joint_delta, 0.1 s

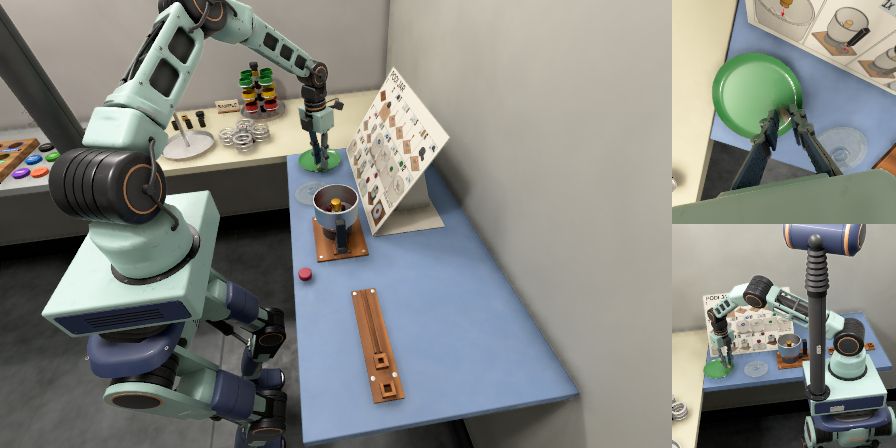R joints -71 60 -25 75 28 51 1, 364 502 839, 0 0 -100, 62 -78 0, 21. Torso joints 387. Base. Camera 320 -415 1435, 6 71 -70, 99 -14 -5

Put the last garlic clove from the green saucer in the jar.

R503507502492500500501500 B500500500
